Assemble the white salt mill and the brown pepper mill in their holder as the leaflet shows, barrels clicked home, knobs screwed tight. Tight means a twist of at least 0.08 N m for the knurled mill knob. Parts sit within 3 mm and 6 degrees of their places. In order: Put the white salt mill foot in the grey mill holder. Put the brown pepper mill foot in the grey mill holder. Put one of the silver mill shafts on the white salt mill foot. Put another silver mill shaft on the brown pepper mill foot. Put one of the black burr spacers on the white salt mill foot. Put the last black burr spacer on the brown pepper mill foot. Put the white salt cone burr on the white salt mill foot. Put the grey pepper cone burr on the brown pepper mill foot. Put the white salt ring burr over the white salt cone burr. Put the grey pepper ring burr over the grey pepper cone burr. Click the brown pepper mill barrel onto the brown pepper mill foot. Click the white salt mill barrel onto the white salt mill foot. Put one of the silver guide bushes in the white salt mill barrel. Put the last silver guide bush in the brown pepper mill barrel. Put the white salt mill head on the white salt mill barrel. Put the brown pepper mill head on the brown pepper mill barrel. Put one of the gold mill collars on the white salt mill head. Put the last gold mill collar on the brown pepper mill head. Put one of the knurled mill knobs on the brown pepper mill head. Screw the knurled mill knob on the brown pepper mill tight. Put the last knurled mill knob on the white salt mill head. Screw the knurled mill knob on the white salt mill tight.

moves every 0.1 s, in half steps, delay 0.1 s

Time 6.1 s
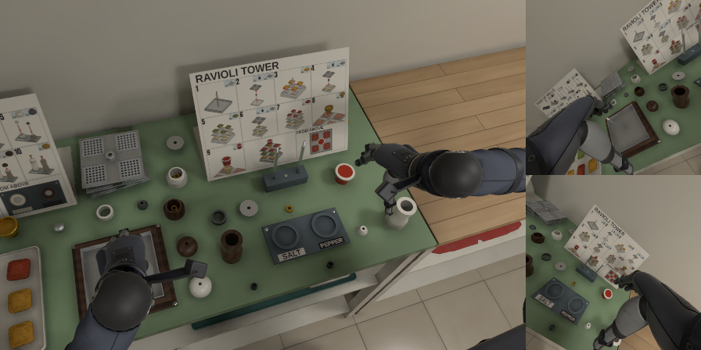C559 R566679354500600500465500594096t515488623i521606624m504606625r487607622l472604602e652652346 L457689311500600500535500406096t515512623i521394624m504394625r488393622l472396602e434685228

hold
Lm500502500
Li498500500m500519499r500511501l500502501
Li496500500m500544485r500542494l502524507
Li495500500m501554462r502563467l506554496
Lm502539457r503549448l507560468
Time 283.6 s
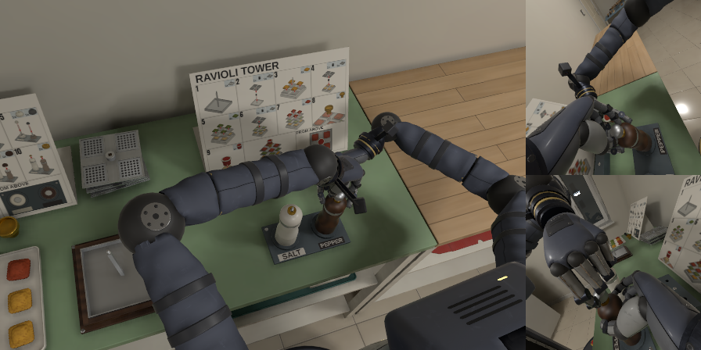C559 R556719366489545411401500512031t515515624i515576625m506545562r490543556l478542551e646693358 L556708365500600499421500438003t503466624i526440626m507456569r490458562l478460556e467645314

Lt497501500i503500500
Lt496503500i504498500
L500502500t498503500i501497500
Lt504506500i495494500
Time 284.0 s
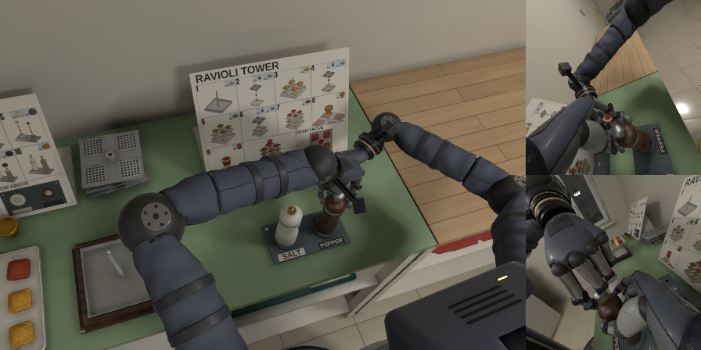C559 R556719366489545411401500512031t515515624i515576625m506545562r490543556l478542551e646693358 L556708365500600499422500438004t499467624i531439625m507456569r490458562l478460556e467646314

Lt511508500i489493500
Lt514507500i486494500
Lt511502500i490499500
Lt506494499i496506499
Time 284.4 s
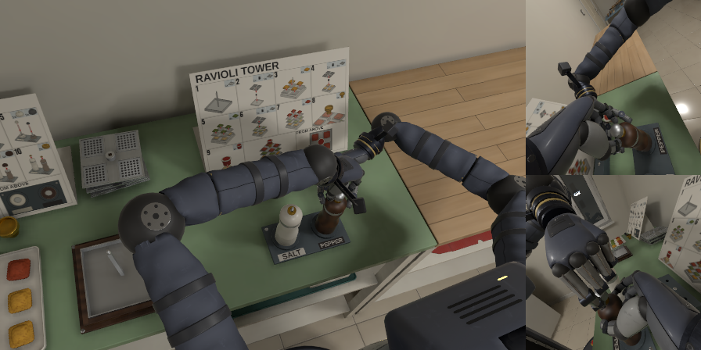C559 R556719366489545411401500512031t515515624i515576625m506545562r490543556l478542551e646693358 L556709365500600499421500438016t511474624i518432626m507456569r490458562l478460556e467646314

Lt503487498i500513498
Lt502485497i502515497
Lt498487497i502514496
Lt498487497i503514496
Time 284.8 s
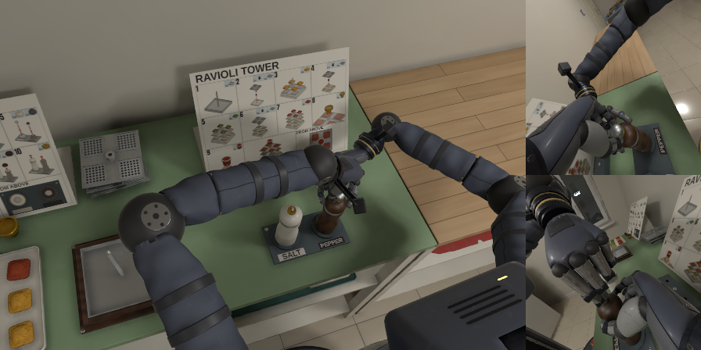C559 R556719366489545411401500512031t515515624i515576625m506545562r490543556l478542551e646693358 L556708365500600499421500438010t515470624i516436626m507456569r490458562l478460556e467646314

Lt497486497
Lt498485497i504515496
Lt498484496i504515495
Li503516495
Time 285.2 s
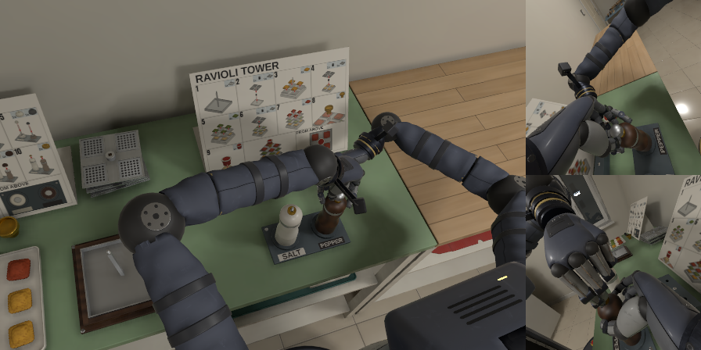C559 R556719366489545411401500512031t515515624i515576625m506545562r490543556l478542551e646693358 L556708365500600499421500438008t509469624i520436626m507456569r490458562l478460556e467646314

Lt500484497i501516495
Lt502484498
Lt503484498i498515496
Lt497499500i503501500
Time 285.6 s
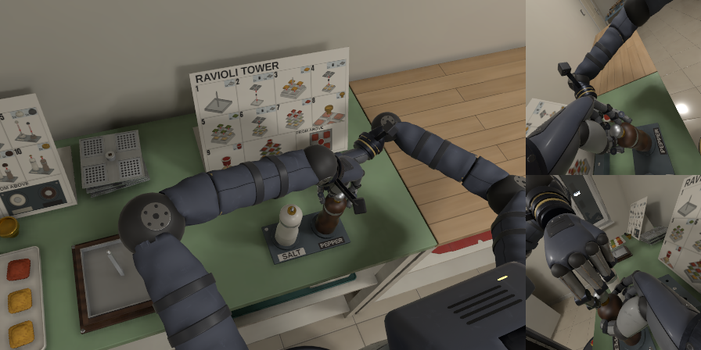C559 R556719366489545411401500512030t515515624i515576625m506545562r490543556l478542551e646693358 L556708365500600499421500438003t503466624i526440626m507456569r490458562l478460556e467646314

Lt495502500i505499500
Lt497504500i504498499
Lt502506500i499495500
Lt509508500i491493500
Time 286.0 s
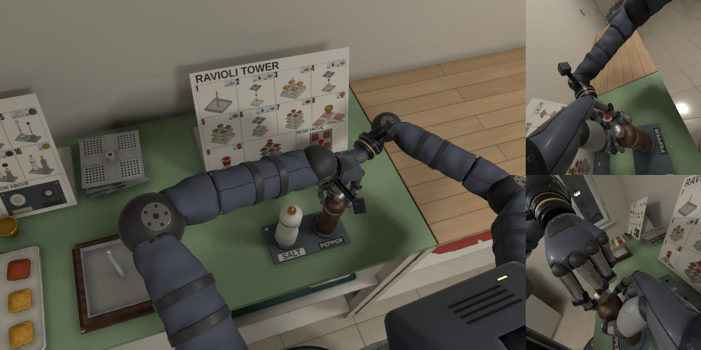C559 R556719366489545411401500512031t515515624i515576625m506545562r490543556l478542551e646693358 L556709365500600499421500438005t499467624i531439625m507456569r490458562l478460556e467646314

Lt514507500i487493500
Lt513504500i488497500
Lt508498499i494503499
Lt503490498i498511498
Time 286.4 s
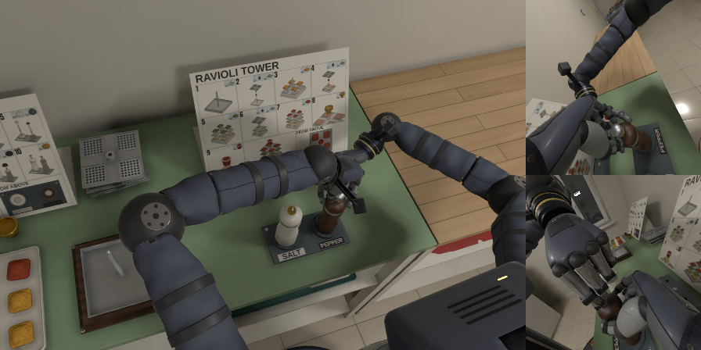C559 R556719366489545411401500512031t515515624i515576625m506545562r490543556l478542551e646693358 L556708365500600499421500438015t514474624i517432626m507456569r490458562l478460556e467646314

Lt502485497i501515497
Lt498486497i502514497
Li503514496
Lt497486497i503514496
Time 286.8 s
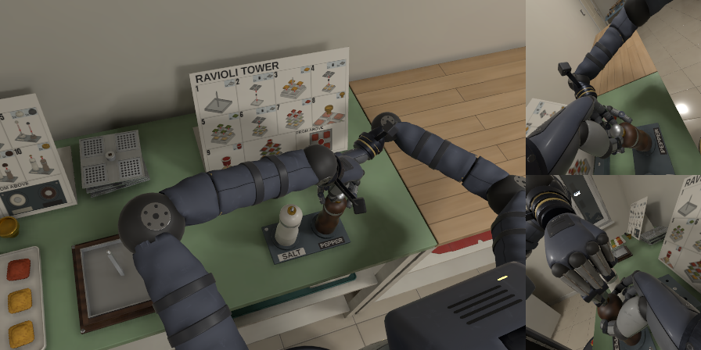C559 R556719366489545411401500512030t515515624i515576625m506545562r490543556l478542551e646693358 L556708365500600499421500438010t514470624i516436626m507456569r490458562l478460556e467646314

Li504515496
Lt498485497
Lt498484496i503515495
Lt499483497i502516495
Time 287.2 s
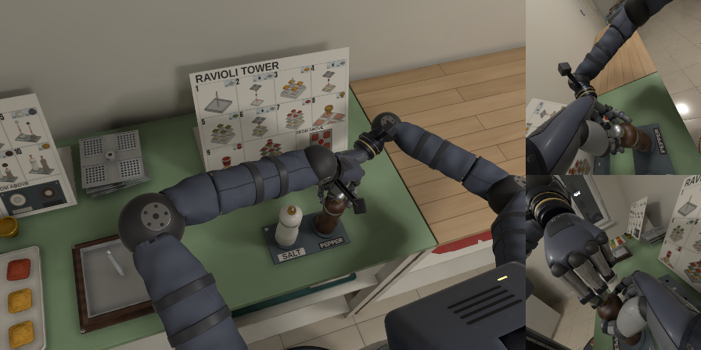C559 R556719366489545411401500512030t515515624i515576625m506545562r490543556l478542551e646693358 L556708365500600499421500438008t509469624i521437626m507456569r490458562l478460556e467646314

Lt501483497i501516495
hold
Lt498498500i503502500
Lt496501500i504500500
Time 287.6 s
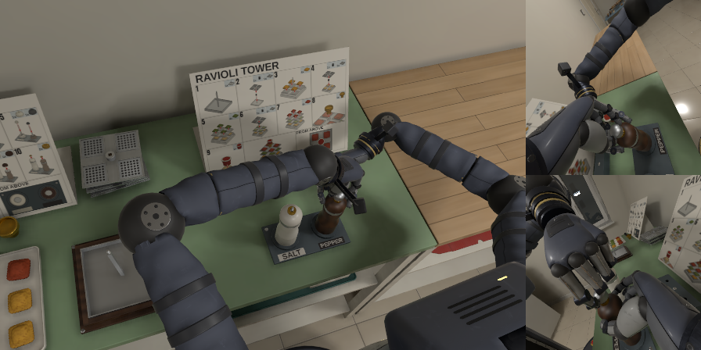C559 R556719366489545411401500512030t515515624i515576625m506545562r490543556l478542551e646693358 L556708365500600499421500438002t502465624i527440626m507456569r490458562l478460556e467646314

Lt496502500i505499500
Lt500504500i501497500
Lt506507500i494493500
Lt512508500i488493500
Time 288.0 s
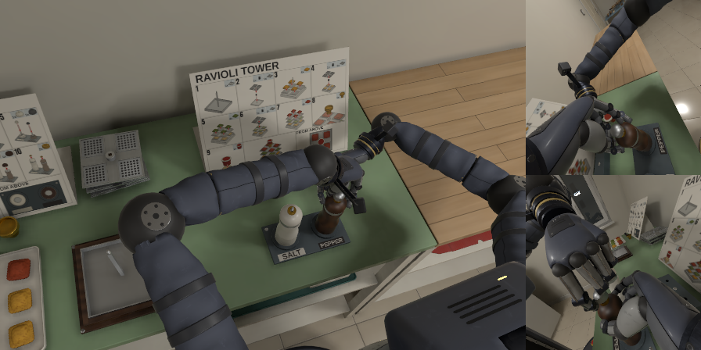C559 R556719366489545411401500512031t515515624i515576625m506545562r490543556l478542551e646693358 L556709365500600499422500438006t500468624i530438626m507456569r490458562l478460556e467646314

Lt514506500i487495500
Lt510501500i491500500
Lt505493499i496508499
Lt502486497i500514497
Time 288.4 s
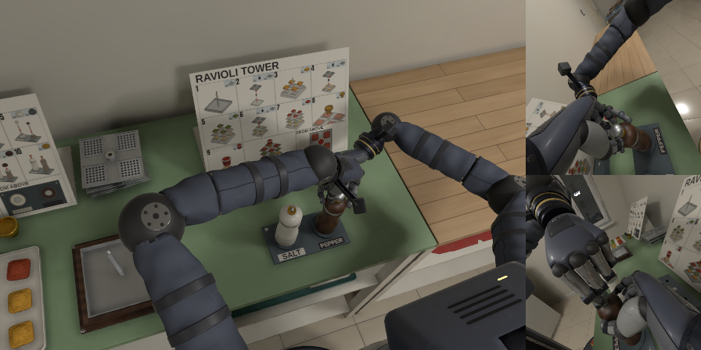C559 R556719366489545411401500512031t515515624i515576625m506545562r490543556l478542551e646693358 L556708365500600499421500438014t515474624i516433626m507456569r490458562l478460556e467646314

Lt501485497i501515496
Lt498487497i503514496
Lt497487497
Lt497486497i504515496
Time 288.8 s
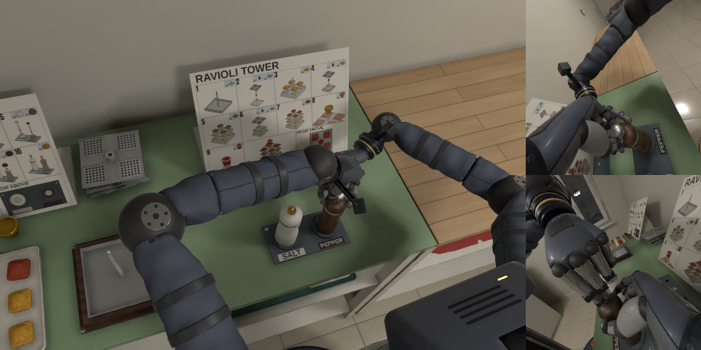C559 R556719366489545411401500512031t515515624i515576625m506545562r490543556l478542551e646693358 L556708365500600499421500438009t514470624i516436626m507456569r490458562l478460556e467646314

Lt498485497i504515496
Lt499484496i504515495
Lt499484497i503516495
Lt500484497i501516495
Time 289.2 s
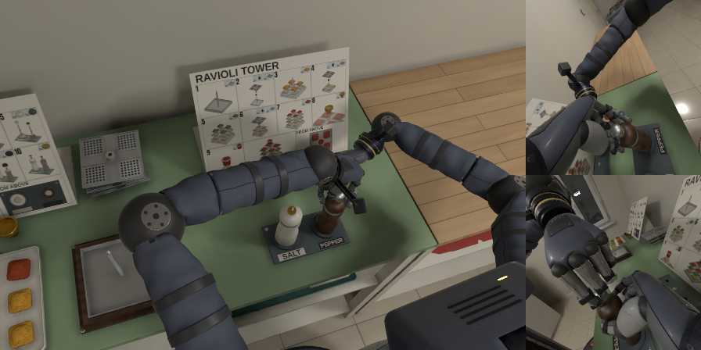C559 R556719366489545411401500512031t515515624i515576625m506545562r490543556l478542551e646693358 L556708365500600499422500438007t507468624i523437626m507456569r490458562l478460556e467646314

Lt502484498i499516496
hold
Lt497500500i503501500
Lt496503500i505498499
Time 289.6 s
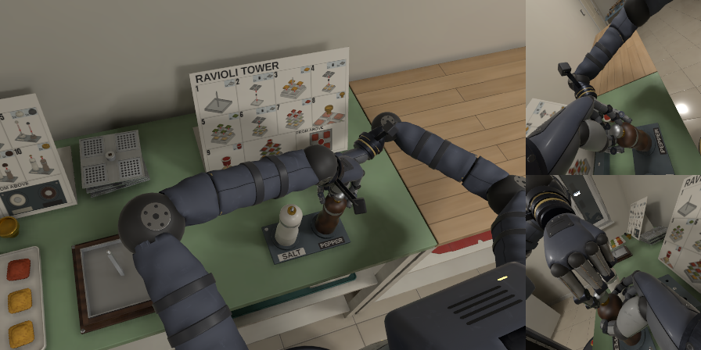C559 R556719366489545411401500512030t515515624i515576625m506545562r490543556l478542551e646693358 L556708365500600499421500438001t502464624i527441626m507456569r490458562l478460556e467646314

Lt498504500i503497499
Lt503506500i497494500
Lt510508500i490493500
Lt514507500i486494500
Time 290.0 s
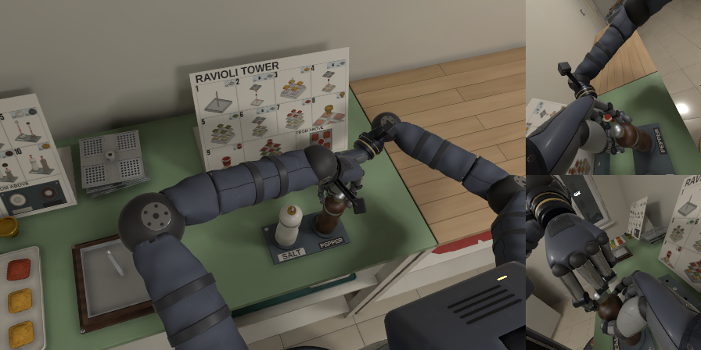C559 R556719366489545411401500512031t515515624i515576625m506545562r490543556l478542551e646693358 L556709365500600499421500438009t501470624i528436626m507456569r490458562l478460556e467646314

Lt512503500i489498500
Lt507496499i495504499
Lt503488498i499512498
Lt501485497i501515497
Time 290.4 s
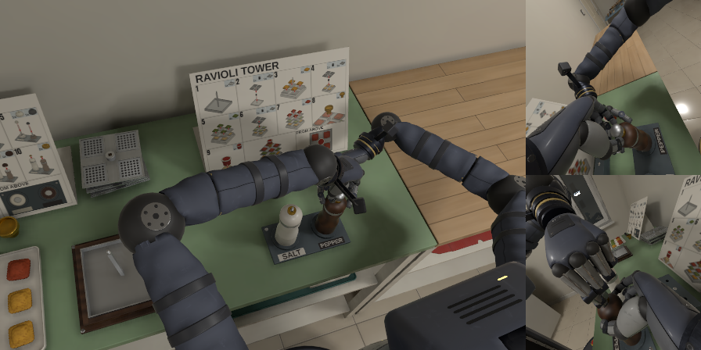C559 R556719366489545411401500512031t515515624i515576625m506545562r490543556l478542551e646693358 L556708365500600499421500438012t515472624i516434625m507456569r490458562l478460556e467646314

Lt498487497i502514497
Lt497487496i503514496
Lt498486497i504514496
Lt498485497
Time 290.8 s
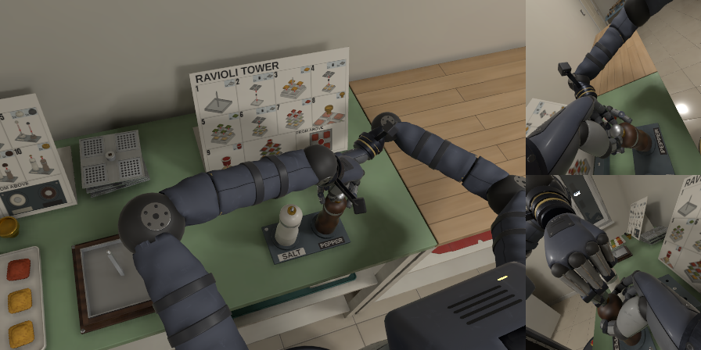C559 R556719366489545411401500512030t515515624i515576625m506545562r490543556l478542551e646693358 L556708365500600499421500438009t513470624i516436626m507456569r490458562l478460556e467646314

Lt498485497i504515496
Lt498484496i503516495
Lt500483497i503516496
Li500516495
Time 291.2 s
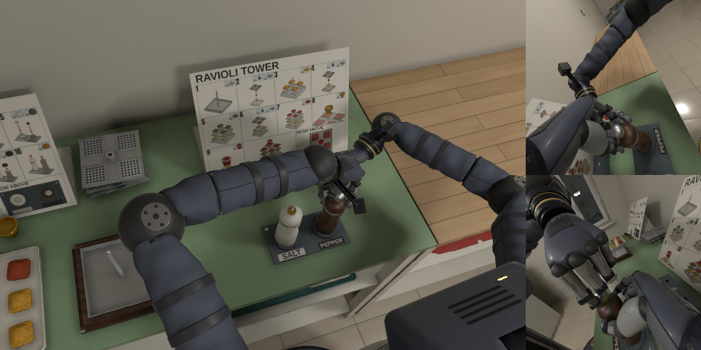C559 R556719366489545411401500512030t515515624i515576625m506545562r490543556l478542551e646693358 L556708365500600499421500438006t506468624i523438626m507456569r490458562l478460556e467646314

Lt503484498
Lt497499500i502501500
Lt495502500i504499500
Lt496503500i504498500
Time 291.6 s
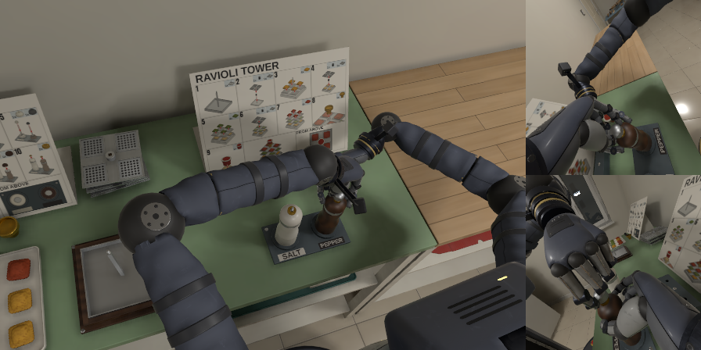C559 R556719366489545411401500512030t515515624i515576625m506545562r490543556l478542551e646693358 L556708365500600499422500438002t501465624i528440626m507456569r490458562l478460556e467646314

Lt501505500i500496499
Lt508507500i493493500
Lt514508500i488493500
Lt513506500i487495500
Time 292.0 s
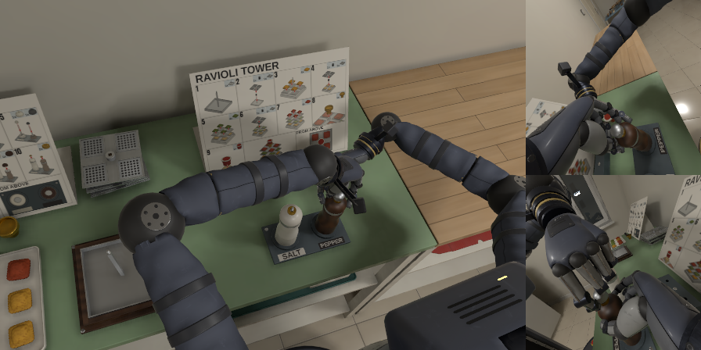C559 R556719366489545411401500512031t515515624i515576625m506545562r490543556l478542551e646693358 L556709365500600499422500438011t504471624i526434626m507456569r490458562l478460556e467646314

Lt508499499i492502499
Lt504491498i497509498
Lt502485497i501515497
Lt499486497i502515497
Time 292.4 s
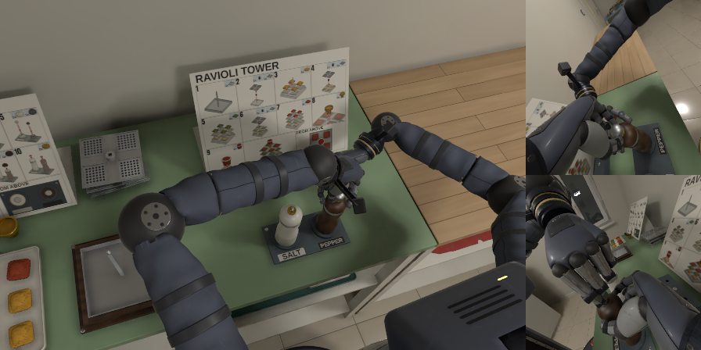C559 R556719366489545411401500512031t515515624i515576625m506545562r490543556l478542551e646693358 L556709365500600499421500438011t515471624i515435625m507456569r490458562l478460556e467646314

Lt498487497
Lt498487497i503514496
Lt498486497i504514496
Lt498485497i505515496
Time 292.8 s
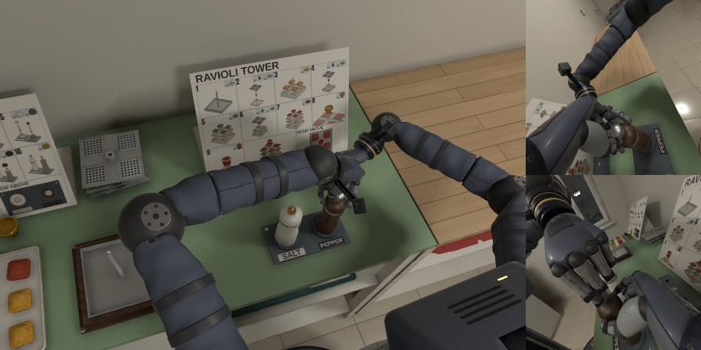C559 R556719366489545411401500512030t515515624i515576625m506545562r490543556l478542551e646693358 L556708365500600499421500438009t512470624i517436626m507456569r490458562l478460556e467646314

Lt498484497
Lt499483497i502516495
Li501516495
Lt503484497
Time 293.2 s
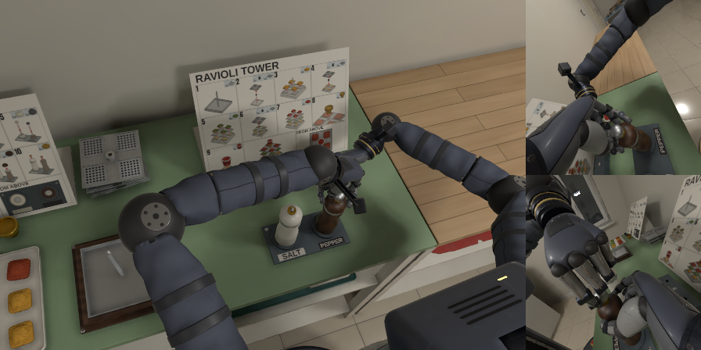C559 R556719366489545411401500512030t515515624i515576625m506545562r490543556l478542551e646693358 L556708365500600499421500438004t504467624i524439626m507456569r490458562l478460556e467646314

Lt498498500i503503500
Lt497501500i503500500
Rt502519497i502482497 Lt496503501i504498500
Lt499504500i501497499
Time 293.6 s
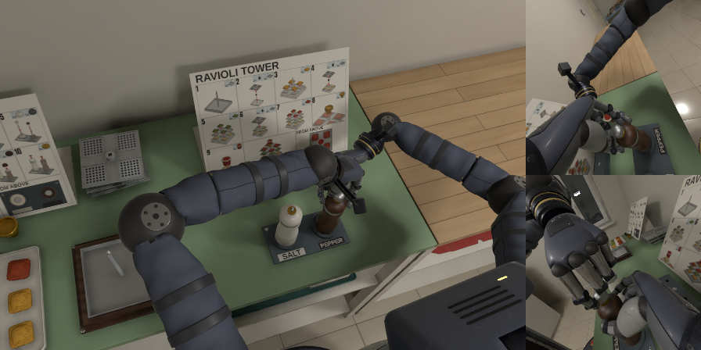C559 R556719366489545411401500512031t515515624i515576625m506545562r490543556l478542551e646693358 L556708365500600499422500438002t500466624i530440626m507456569r490458562l478460556e467646314

Lt505506500i496494500
L500500500t512507500i489493500
Lt514507500i486494500
Lt511502500i490499500
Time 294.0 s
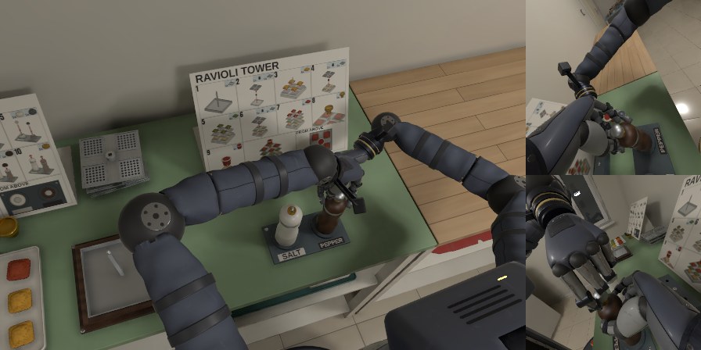C559 R556719366489545411401500512031t515515624i515576625m506545562r490543556l478542551e646693358 L556709365500600499422500438013t507472625i523433626m507456569r490458562l478460556e467646314

Lt506494499i496506499
Lt502487497i500513497
Lt501485497i501515497
Lt498486497i502514497
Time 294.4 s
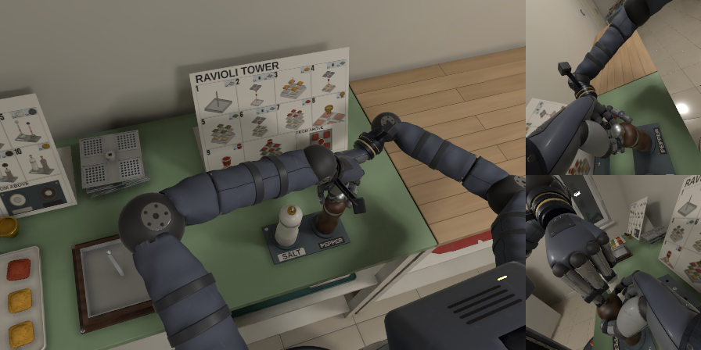C559 R556719366489545411401500512031t515515624i515576626m506545562r490543556l478542551e646693358 L556709365500600499421500438010t515471624i515436625m507456569r490458562l478460556e467646314

Li503514496
Lt497486496i504514496
Lt497485496i504514495
Lt498484496i504515495
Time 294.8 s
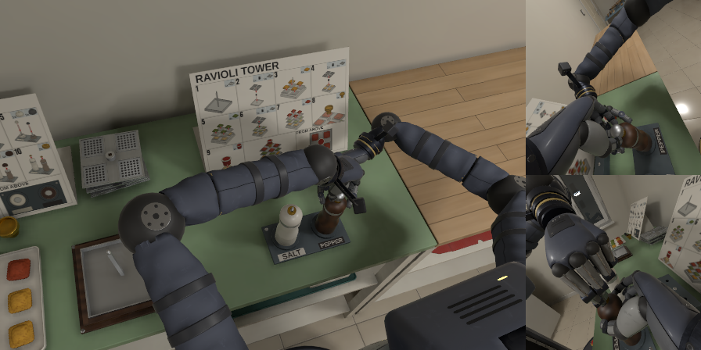C559 R556719366489545411401500512030t515515624i515576626m506545562r490543556l478542551e646693358 L556709365500600499421500438009t511470624i518436626m507456569r490458562l478460556e467646314

Lt499483497i503515496
Li502515496
Lt502483498i500515496
Li498515495
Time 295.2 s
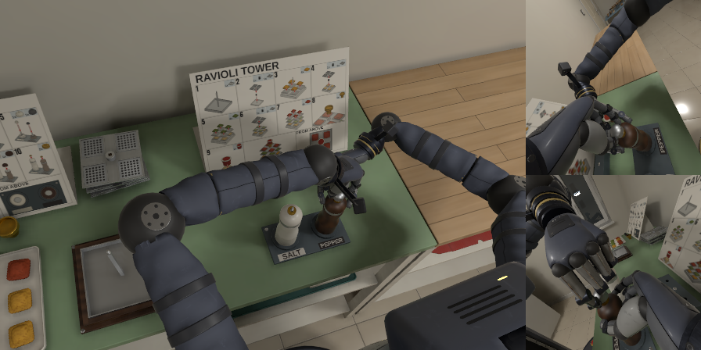C559 R556719366489545411401500512030t515515624i515576626m506545562r490543556l478542551e646693358 L556709365500600499421500438004t504466624i526440626m507456569r490458562l478460556e467646314

Lt497499500i502501500
Lt496503500i504498500
Lt497504500i503497500
Lt502506500i498495500
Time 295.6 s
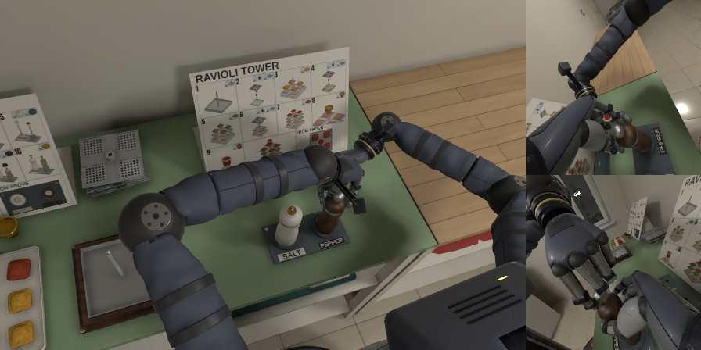C559 R556719366489545411401500512030t515515624i515576626m506545562r490543556l478542551e646693358 L556708365500600499422500438003t499466624i530440626m507456569r490458562l478460556e467646314

Lt509508500i492493500
Lt514507500i487493500
Lt512504500i488497500
Lt508497499i493503499
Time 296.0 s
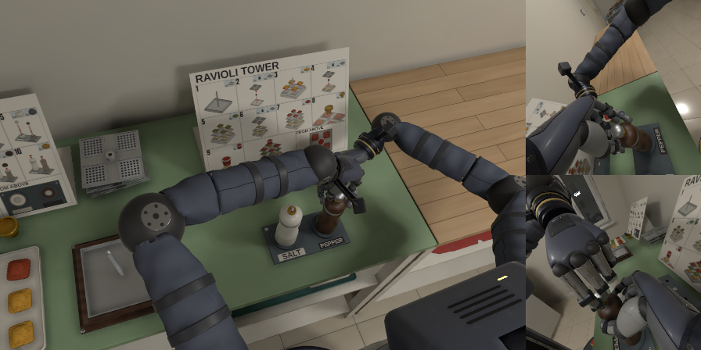C559 R556719366489545411401500512030t515515624i515576626m506545562r490543556l478542551e646693358 L556709365500600499422500438015t510474625i520432626m507456569r490458562l478460556e467646314

Lt503490498i498511498
Lt502485497i501515497
Lt498486497i502514497
Li503514496
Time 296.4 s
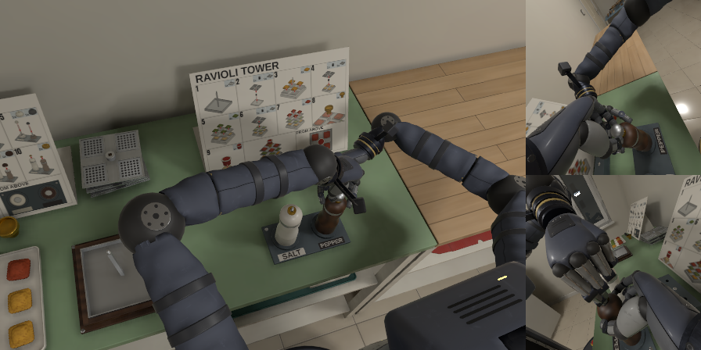C559 R556719366489545411401500512030t515515624i515576626m506545562r490543556l478542551e646693358 L556709365500600499421500438010t515471624i515436625m507456569r490458562l478460556e467646314

Lt498486497
Lt498485496i504514495
Lt498484496i504515495
Li504515496
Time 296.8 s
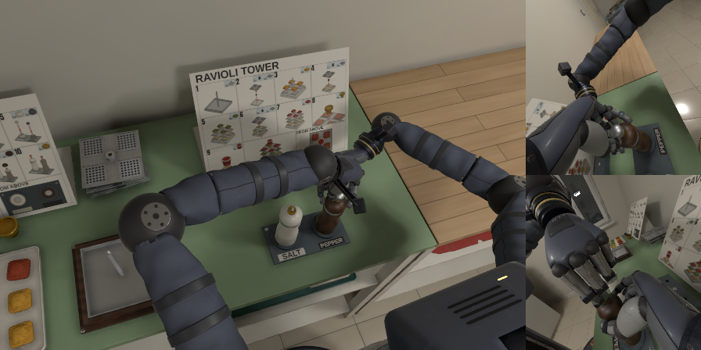C559 R556719366489545411401500512030t515515624i515576626m506545562r490543556l478542551e646693358 L556709365500600499421500438009t510470624i519437625m507456569r490458562l478460556e467646314

Lt500483497i502515496
Lt501483498i501516496
hold
Lt498498500i503502500
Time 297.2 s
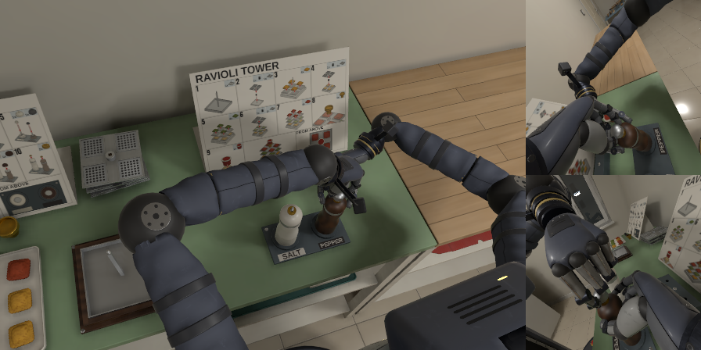C559 R556719366489545411401500512030t515515624i515576626m506545562r490543556l478542551e646693358 L556708365500600499421500438002t503465624i527441626m507456569r490458562l478460556e467646314

Lt496502500i503499500
Lt496503500i503498499
L500502500t500504500i500496499
Lt506507500i494493500
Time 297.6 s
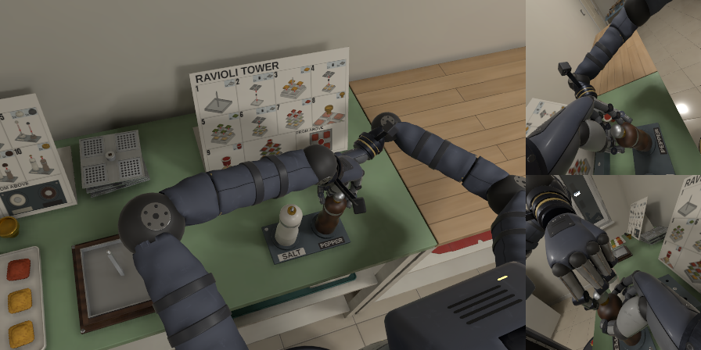C559 R556719366489545411401500512030t515515624i515576626m506545562r490543556l478542551e646693358 L556709365500600499422500438004t498467624i530440625m507456569r490458562l478460556e467646314

Lt513508500i489492500
Lt514506500i487495500
Lt510500500i491500500
Lt505492499i497508499
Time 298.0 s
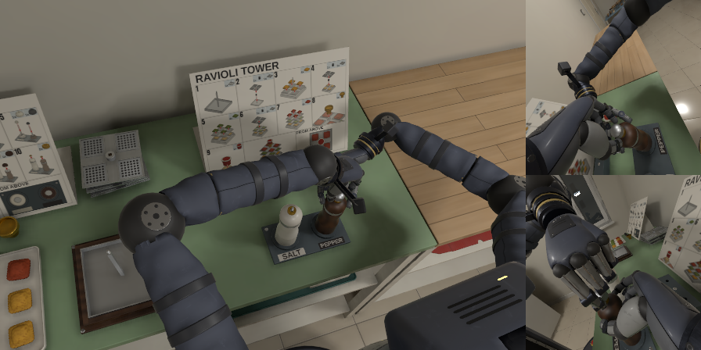C559 R556719366489545411401500512030t515515624i515576626m506545562r490543556l478542551e646693358 L556709365500600499422500438016t513475624i518431625m507456569r490458562l478460556e467646314

Lt502486497i500514497
Lt501485497i501515497
Lt498486497i502514497
Lt497486496i503514496
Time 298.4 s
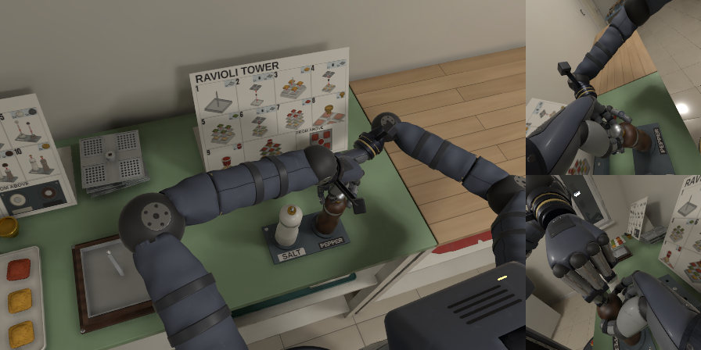C559 R556719366489545411401500512030t515515624i515576626m506545562r490543556l478542551e646693358 L556709365500600499421500438010t515471624i515436626m507456569r490458562l478460556e467646314

Li504514496
Lt498485496i505514495
Lt498484496i504515495
Lt499483497i503515496
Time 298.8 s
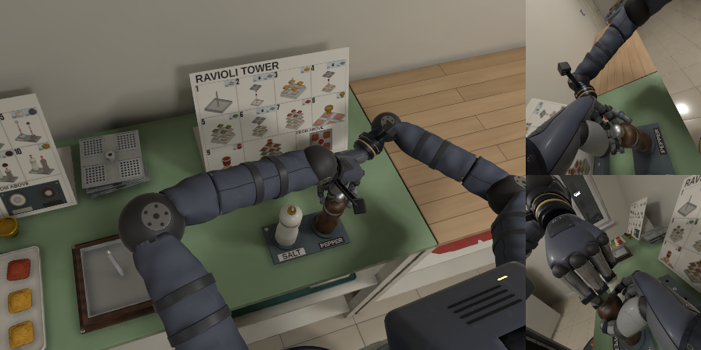C559 R556719366489545411401500512030t515515624i515576626m506545562r490543556l478542551e646693358 L556709365500600499421500438008t509470624i521437625m507456569r490458562l478460556e467646314

Li501515496
Lt502483498i500515496
Li498515495
Rt500518497 Lt496499500i503500500
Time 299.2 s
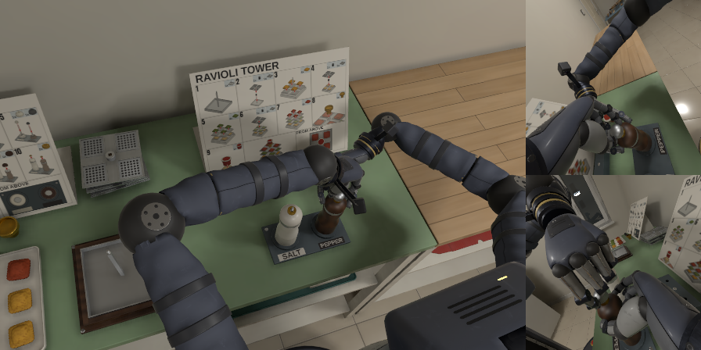C559 R556719366489545411401500512030t515515624i515576626m506545562r490543556l478542551e646693358 L556709365500600499421500438001t503465624i527441626m507456569r490458562l478460556e467646314

Lt496504500i504497500
Lt497505500i502496500
Lt503507500i497494500
Lt510508500i490493500
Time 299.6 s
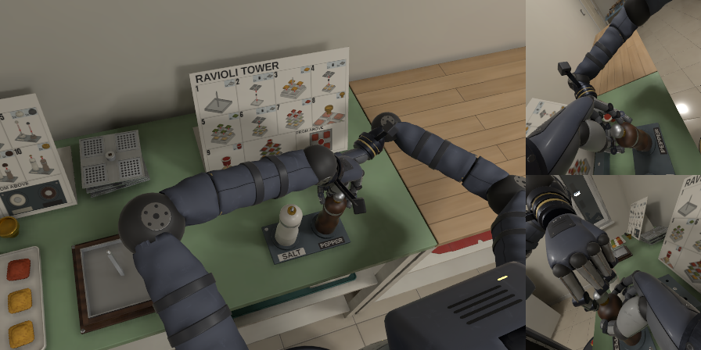C559 R556719366489545411401500512031t515515624i515576626m506545562r490543556l478542551e646693358 L556709365500600499422500438005t499467624i530438626m507456569r490458562l478460556e467646314

Lt515507500i487494500
Lt512503500i489498500
Lt507496499i495505499
Lt503488498i499512498
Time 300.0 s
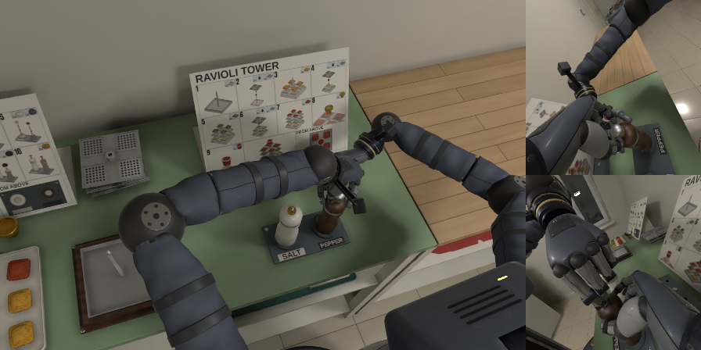C559 R556719366489545411401500512030t515515624i515576626m506545562r490543556l478542551e646693358 L556709365500600499421500438015t514474624i516432626m507456569r490458562l478460556e467646314

Lt501485497i501515497
Lt498486497i502514497
Li503514496
Lt497486496
